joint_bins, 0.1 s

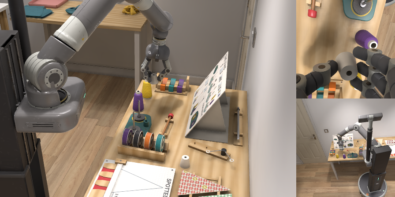R joints -39 45 14 87 -23 61 -137, 441 474 185, -9 2 -100, -99 10 9, 30, tips 0 -25 175, 30 21 176, 0 29 178, -30 20 176. Torso joints 901. Base. Camera 416 -1146 1010, 0 86 -51, 100 1 1

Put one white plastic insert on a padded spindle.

132 118 130 145 131 120 130 26 128 128 128 128 128 128 128 128 128 128 128 128 128 128 128 128
